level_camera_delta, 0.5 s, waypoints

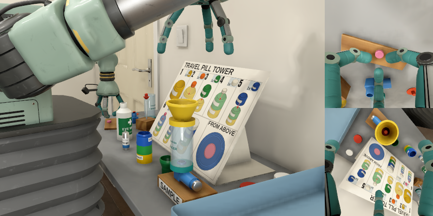R 79 16 660, 0 100 0, -59 0 81, 142, tips 0 -82 147, 71 41 147, -71 41 147. L -218 306 1191, 0 100 0, -84 0 55, 27, tips 0 22 133, 19 -11 132, -18 -11 132. Base. Camera 340, 0 22 98, 100 0 0

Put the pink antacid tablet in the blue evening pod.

R500500500 L500520501500496500501t500500500i499500500m501500500 B500500500
